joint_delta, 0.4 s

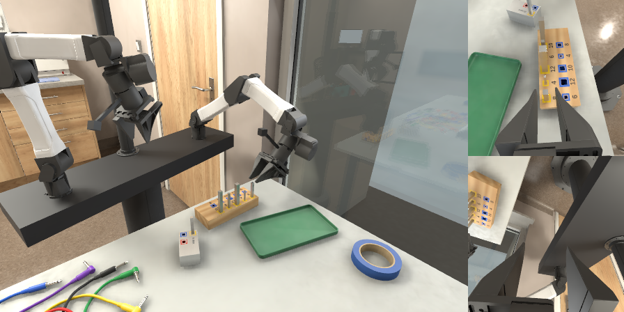R joints 38 -8 99 76 69 -61, 253 -115 1033, -5 41 -91, -98 -19 -3, 60. L joints 4 58 58 74 46 79, 504 122 885, -17 -69 -70, -98 20 4, 26. Camera 925 -501 1323, -57 70 -43, 77 63 0

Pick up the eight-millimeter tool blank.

L512504538438496510500
